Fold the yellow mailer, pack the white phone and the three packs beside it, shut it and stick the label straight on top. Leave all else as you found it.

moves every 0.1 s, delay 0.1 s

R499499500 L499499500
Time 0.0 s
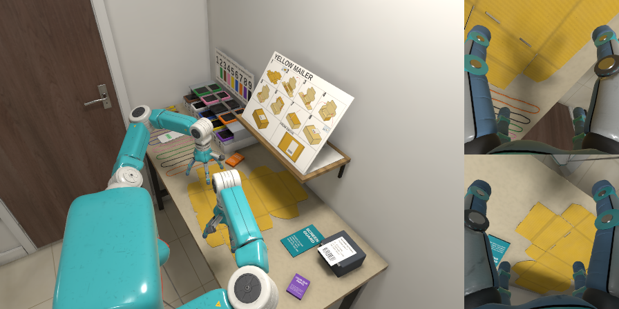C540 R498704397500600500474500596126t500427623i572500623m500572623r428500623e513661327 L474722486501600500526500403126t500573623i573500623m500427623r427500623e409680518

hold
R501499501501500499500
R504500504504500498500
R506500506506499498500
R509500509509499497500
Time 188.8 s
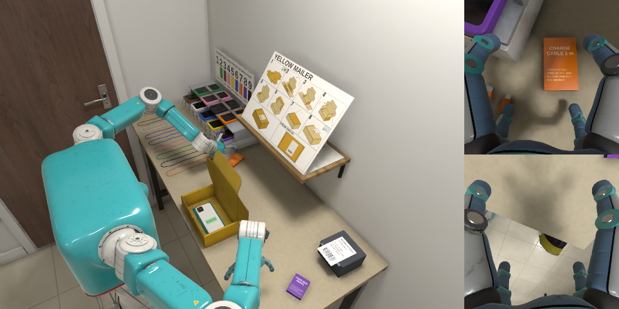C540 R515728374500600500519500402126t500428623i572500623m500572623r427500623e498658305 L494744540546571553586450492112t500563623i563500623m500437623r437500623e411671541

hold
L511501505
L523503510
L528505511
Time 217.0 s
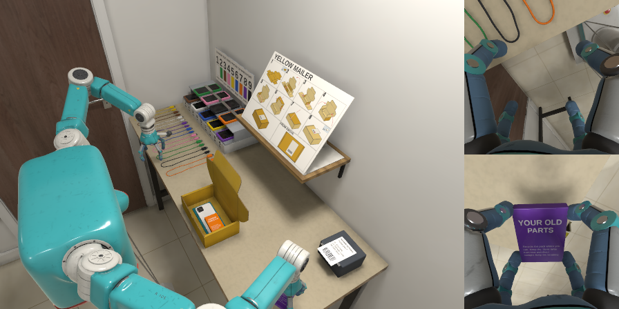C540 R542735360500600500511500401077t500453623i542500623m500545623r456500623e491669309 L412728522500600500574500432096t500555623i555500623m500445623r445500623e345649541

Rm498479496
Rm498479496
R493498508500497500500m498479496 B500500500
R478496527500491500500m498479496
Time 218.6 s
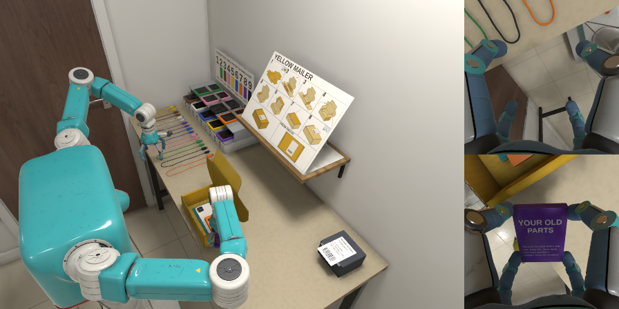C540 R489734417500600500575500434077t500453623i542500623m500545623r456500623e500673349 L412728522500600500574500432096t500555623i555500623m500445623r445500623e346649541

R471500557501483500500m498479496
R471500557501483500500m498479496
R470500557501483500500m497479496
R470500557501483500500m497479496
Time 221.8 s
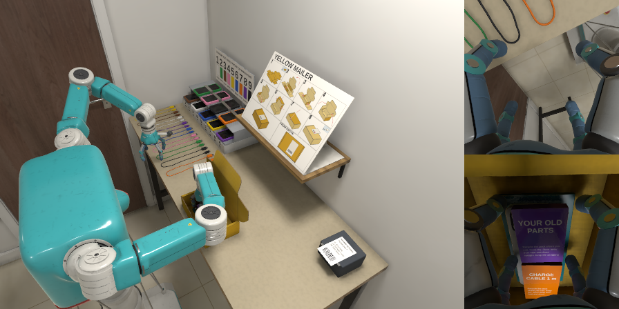C540 R474753460500600500596500471095t500445623i554500623m500554623r446500623e486686389 L412728522500600500574500432096t500555623i555500623m500445623r445500623e346649541

hold
R501486496 Lt500494500i493500500m500506500r506500500
R503476493 Lt500489500i488500500m500511500r511500500
R503481494 Li488500500m500512500r511500500
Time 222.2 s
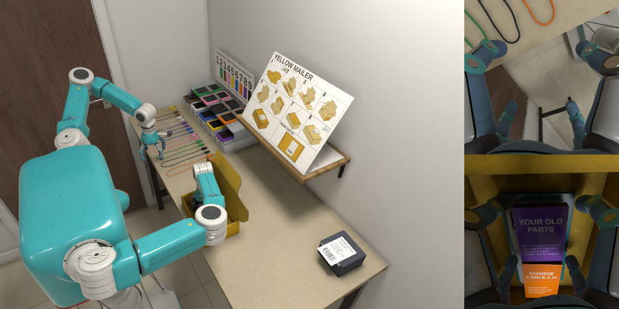C540 R474749459500600500596500471094t500446623i554500623m500554623r446500623e487683387 L412728522500600500574500432091t500552623i552500623m500448623r447500623e346649541

Lt500492500i488500500m500512500r511500500
R499498499 Li488500500m500512500r512500500
R499498500 Lt500496500i489500500m500511500r512500500
Lt500491500i495500500m500505500r505500500
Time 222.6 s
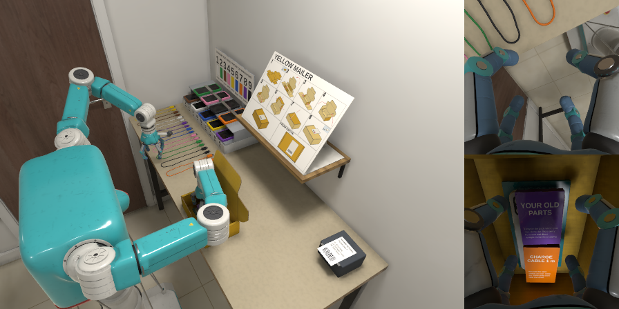C540 R475747458500600500596500471094t500446623i554500623m500554623r446500623e488682387 L412728522500600500574500432067t500542623i538500623m500462623r461500624e346649541

Lt500490500i496500500m500505500r505500500
Lt500493499i489500497m500511497r511500497
Rt500502500i498500500m500498500r503500500 L500498499t500498500i498500500m500502500r503500500
R500496496503503501500t500511500i489500500m500489500r511500500 L512492493492495504500t500495499i493500498m500507498r508500498
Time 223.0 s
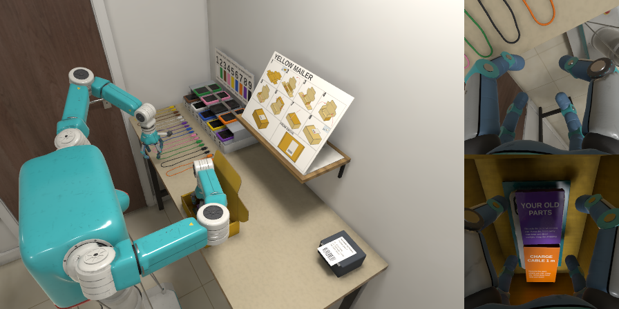C540 R475747458500600500596500471094t500446623i554500623m500554623r446500623e488682387 L412728522500600500574500432049t500533623i530500622m500471622r470500622e346649541

R500493491507508501500t500512500i488500500m500488500r512500500 L528484484482488510500t500499500i503500501m500497501r497500501
R502492488509510501500i488500500m500488500r512500500 L539479478476485513500i503500501
R502492489509510501500t500505500i488500500m500488500r512500500 L540478477475485513500t500501501m500496501
R500491490509511502500t500503500i488500500m500488500r512500500 L539478477475485513500
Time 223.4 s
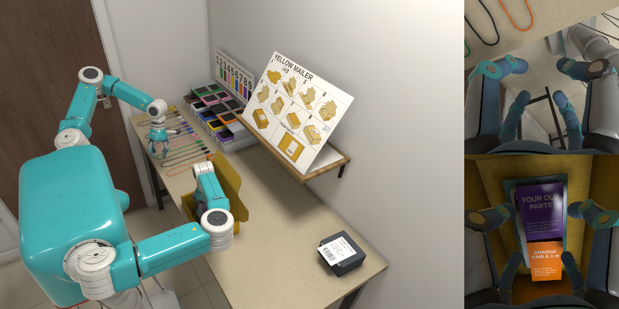C540 R475744454499599510592505461071t500458623i542500623m500542623r458500623e493681378 L424722514488596473584495446048t500532623i531500623m500470623r470500623e363649542

R499491489509511502500t500509500i488500500m500488500r512500500 L538479477475484513500
R501492488509510501500t500512500i488500500m500488500r512500500 L539481479475484513500
R502493489509510501500t500512500i488500500m500488500r512500500 L540482481475485512500
R503495490509511502500t500512500i494500500m500494500r505500500 L541484484476485512500
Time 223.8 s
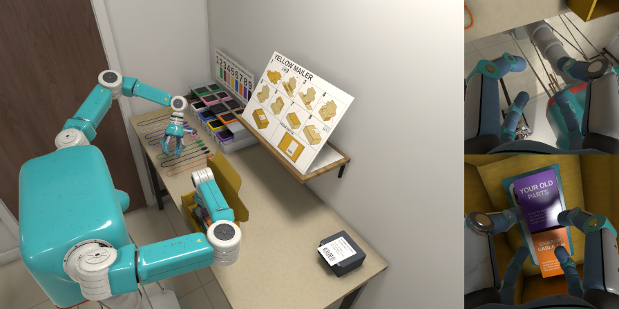C540 R476741450500597524584513448048t500468623i529500623m500529623r471500623e497682367 L440714504481575437595498469050t500532623i532500623m500468623r468500623e381655540

R504497490510512502500t500505500i495500500m500495500r505500500 L543486486476485512500
R505498490510512501500t500505500 L545488487477485512500e538526487
R506499490510512501500t500503499i493500498m500493498r507500498 L546489489477485512500e537528484
R506500491510512502500t500502500i499500500m500499500r501500500 L546489489477485512500e536530481
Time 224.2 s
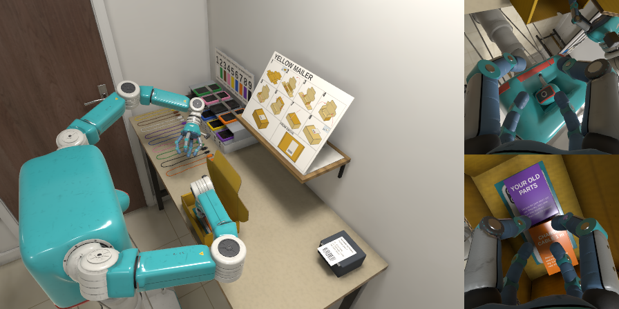C540 R478741447504593538574523436033t500476623i523500623m500523623r477500623e499685356 L459708497486546412599509489050t500532623i532500623m500468623r468500623e398666534

R506500491510511502500t500501500 L545489489477485512500
R506500490510511501500 L545489489477486512500
R506499491510512501500i501500500m500501500 L544490490477486511500
R503499494507508501500 L530493492484490508500
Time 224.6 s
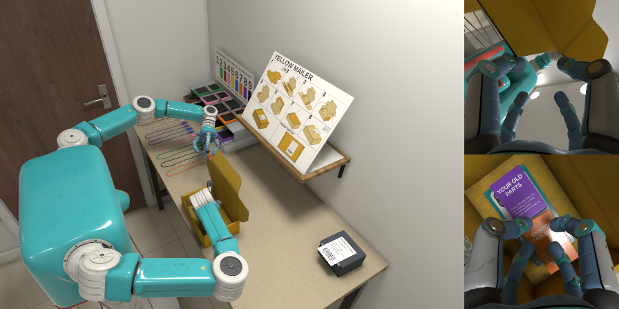C540 R481741443509586550561535429030t500478623i522500623m500522623r478500623e499690346 L480703491501511401596526504050t500532623i532500623m500468623r468500623e412680524

R500499497 L511496497
hold
R499499500500500500500
hold
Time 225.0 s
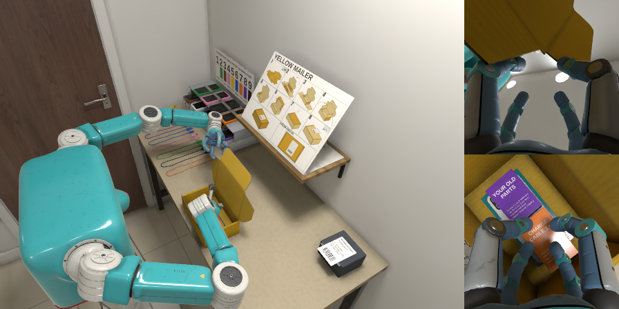C540 R482741442511584553558539428031t500478623i522500623m500522623r478500623e499691345 L485701490507502400594532507050t500532623i532500623m500468623r468500623e414682522

hold
L499493500
L499486500
L498481501
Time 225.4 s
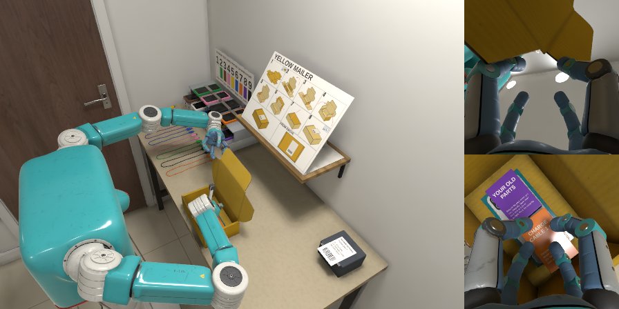C540 R482741442511584553557539428031t500478623i522500623m500522623r478500623e499691345 L485700490507502400594532507050t500532623i532500623m500468623r468500623e413681522

L498481501
L498486500
hold
hold
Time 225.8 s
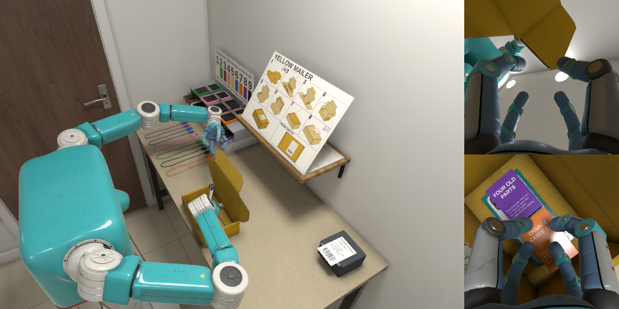C540 R482741442511584553557539428031t500478623i522500623m500522623r478500623e499691345 L485694490507502400595532507050t500532623i532500623m500468623r468500623e412678524

hold
R498517501500502500500 L510508488500499500500
R496532503 L519516477500498500500
R497526502500502500500 L516513479504499493500
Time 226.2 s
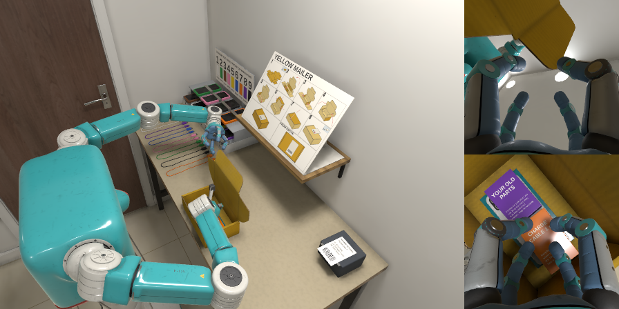C540 R481746443511584553556538427031t500478623i522500623m500522623r478500623e497696346 L488697487508502400594532508050t500532623i532500623m500468623r468500623e415681520

R499510500 L507503489509500484500
Rm500504502 L502499495512501479500
Rr495500502 L502499496512502478500
R499506499m500506503r493500503 L501499495512502477500
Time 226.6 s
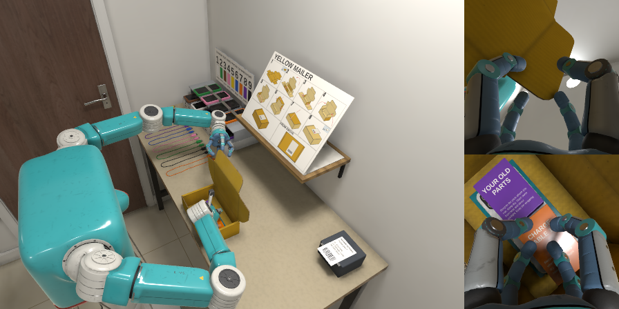C540 R481749443513583554556539426026t500478623i522500623m500518621r483500621e497697346 L491699482509513401599507510050t500532623i532500623m500468623r468500623e416678519

Rm500507503 L498497496513501477500e489480513
Rm500508504r492500504 L494495496513501478500e482480517
Rm500509504r491500504 L493495496512500478500e480482519
Rm500510504r490500504 L492495496512500477500r499500500
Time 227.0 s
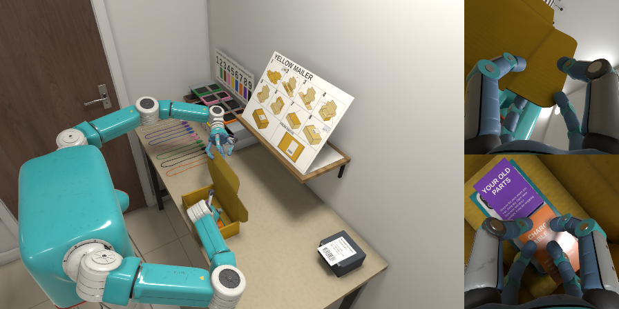C540 R481749443513583554556539426026t500478623i522500623m500518621r483500621e497697346 L490698480514527405596473506053t500532623i532500623m500466624r469500623e410670526

Rm500511504r489500504 L492495496512500477500m500504499
Rm500512504r488500504 L492497496512500477500m500505499
Rm500513504r487500504 L492499497512500477500m500506499
Rm500514505r486500504 L492500497513500477500m500507499
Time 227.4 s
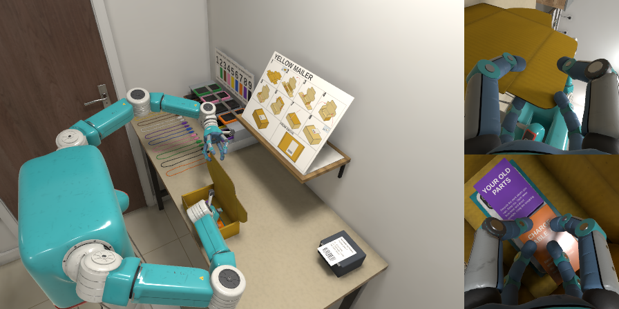C540 R481749443513583554556539426026t500478623i522500623m500518621r483500622e497697346 L487696479525536410581442499054t500532623i532500623m500464624r468500623e400665533

Rm500515505r485500505 L492501496513500477500m500507499
Rm500516505r484500505 L492502496512500477500m500507499
Rm500516505r483500505 L492503497512500477500m500507499
Rm500517505r483500505 L493504497513499477500m500508499
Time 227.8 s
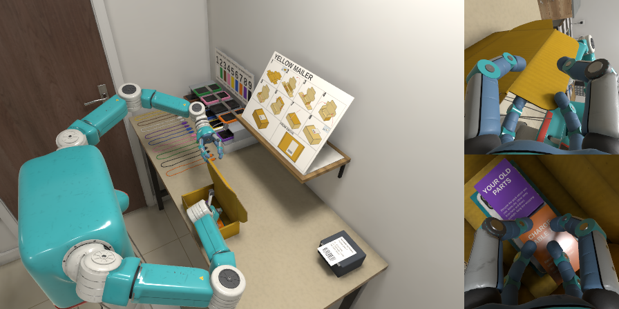C540 R481749443513583554556539427027t500478623i522500623m500518622r482500622e497697346 L483696477538540417557419487053t500532623i532500623m500466624r468500623e391664538

Rm500518505r482500505 L493505497513499477500m500507498
Rr481500505 L493506497512500477500m500507498e484504507
Rm500519505 L494506497512500477500r500500501
Rr480500505 L495506498513500477500
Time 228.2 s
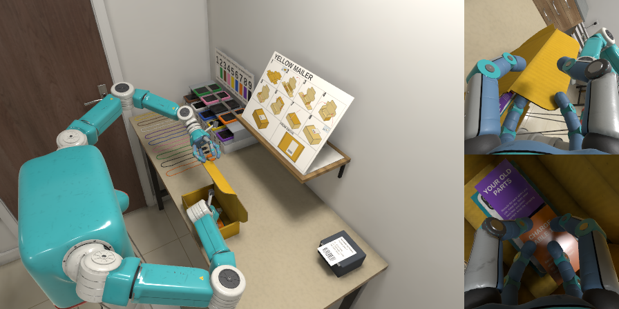C540 R481749444513583554556539427028t500478623i522500623m500519622r481500622e497697346 L480698476552539424527408471050t500532623i532500623m500469623r468500623e384665541

Rm500520505r480500505 L495507498513500477500
Rm500520505r480500504 L496509498512500476500
Rm500520505r480500504 L496509498512500477500m500504499
Rr480500504 L496509499512500477500
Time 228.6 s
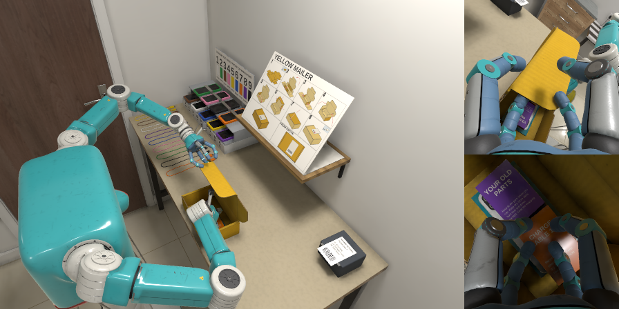C540 R481749444513583554556539427029t500478623i522500623m500520623r479500623e497697346 L478701474564532430495411455048t500532623i532500623m500470623r468500624e378672543

Rm500520504r480500504 L497509499513500477500m500502500
Rm500520504 L499510500512500477500r499500500
L500511500512500477500m500501500
Rr480500505 L500514500512500478500r497500500
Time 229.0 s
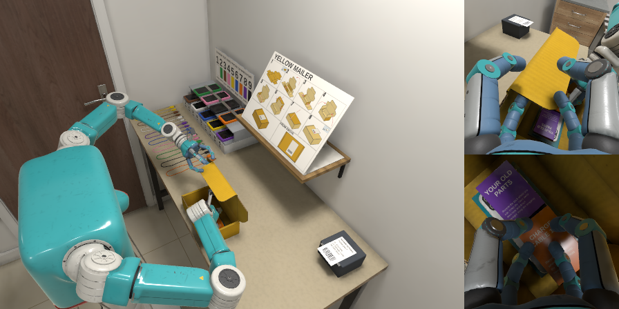C540 R481749444512584554555539426030t500478623i522500623m500521622r478500622e497697346 L476703473573519434467426441050t500532623i532500623m500468623r472500623e374684544

Rm500521505 L502517501512499479500r493500501
L501509501508500486500m500503499r491500502
Rm500521505 L501503501503500494500r492500501
Lm500500499r492500501
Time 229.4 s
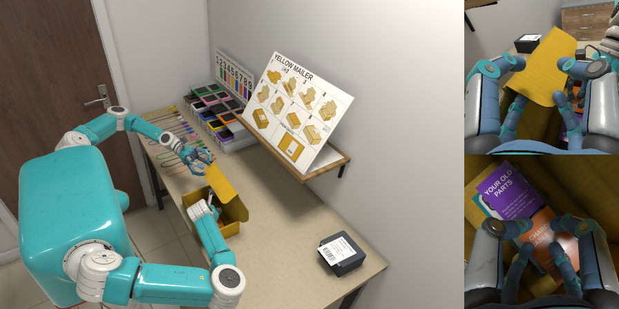C540 R481748444513583554556539427031t500478623i522500623m500522623r477500623e497697346 L476707474577510437451445432048t500532623i532500623m500470623r470500623e371697542

hold
Lm500499500
Rr481500505
Lm500498501r495500501
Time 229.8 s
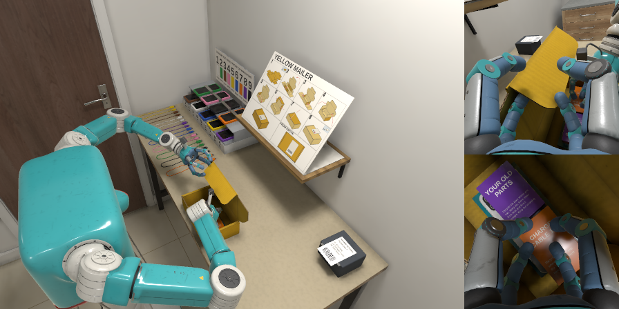C540 R481748444513583554556539427031t500478623i522500623m500522623r477500623e497697346 L476707474577509437451445432048t500532623i532500623m500470622r468500623e371697542

hold
Rr481500505 L501500500499500502500m500498501
L502497500495500510500
Rr482500504 L503492501490500519500m500498500r496500501
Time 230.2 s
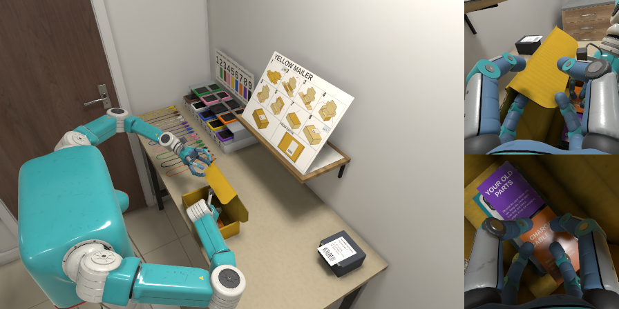C540 R481748444513583554556539427031t500478623i522500623m500522623r478500623e497697346 L476707474577510436452443433050t500532623i532500623m500469623r467500623e372694543

L503489502488499524500m500499500r497500501
L503490502487499524500
L503490502487500524500r500500501
L504491502488500524500r501500500
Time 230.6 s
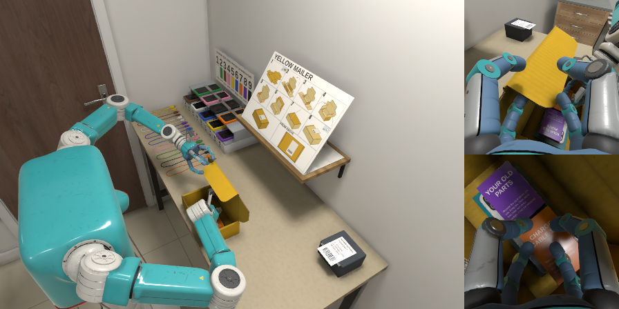C540 R481748444513583554556539427031t500478623i522500623m500522623r478500623e497697346 L477703474571524434476420446051t500532623i532500623m500468623r464500624e376677544

L505491503488500524500
Rm500519504 L506492503488500523500r502500500e513479495
L506494503488500523500r502500500e515482494
L507494503487500523500r503500500e514484494
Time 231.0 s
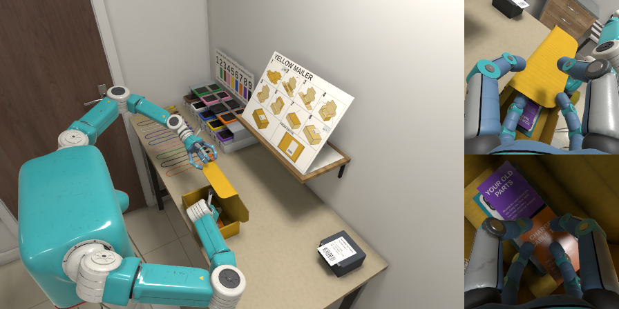C540 R481748444513583554556539427031t500478623i522500623m500522623r478500623e497697346 L479700475560535428507408461051t500532623i532500623m500468623r465500624e381667542

L506496502487500524500r503500499e515492494
L505498503488500524500r502500499e514493494
Rr483500504 L504500504488500523500
L502501507489500520500
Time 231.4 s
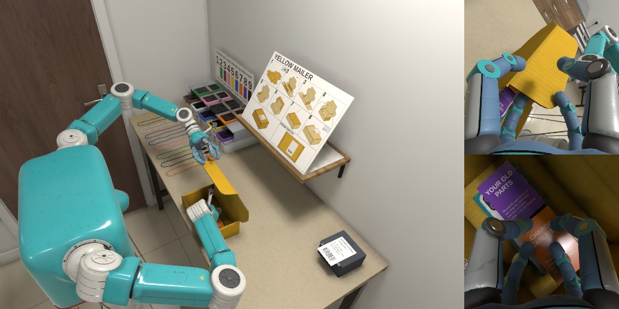C540 R481748444513583554556539427031t500478623i522500623m500522623r478500623e497697346 L481700476546541421540411478051t500532623i532500623m500468623r468500623e387664539

L493501521493501514500
Rm500518504 L485500532497501507500
L487500525
L495499509
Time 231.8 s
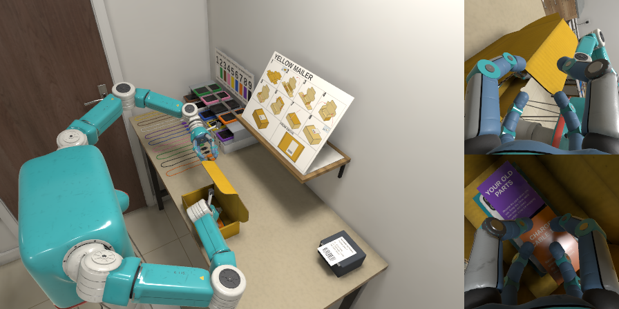C540 R481748444513583554556539427031t500478623i522500623m500522623r478500623e497697346 L477700486539541417556418485051t500532623i532500623m500468623r469500623e384665541

L500499500500500500500
hold
Rm500518503 L501500501500500498500t500495500i496500500m500504500r504500500
L505503507502503487500t500487500i488500500m500512500r512500500
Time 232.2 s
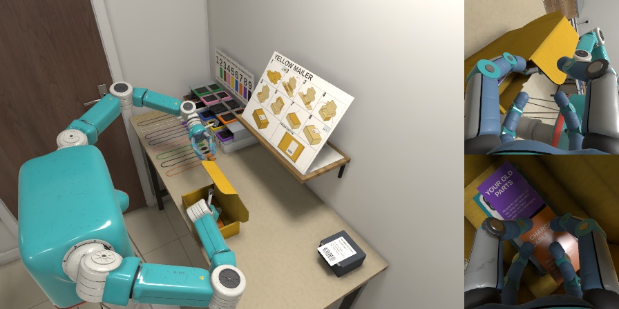C540 R481748444513583554556539427031t500478623i522500623m500522623r478500623e497697346 L476700486539541417555418485051t500532623i532500623m500468623r469500623e384665541

L508506513505507475500t500487500i488500500m500512500r512500500
L509508516506509470500t500487500i487500500m500513500r512500500
Rm500517504r484500504 L509508516506509469500t500494500i489500500m500512500r508500500e504527499
L510508516506509469500t500495500i494500500m500506500
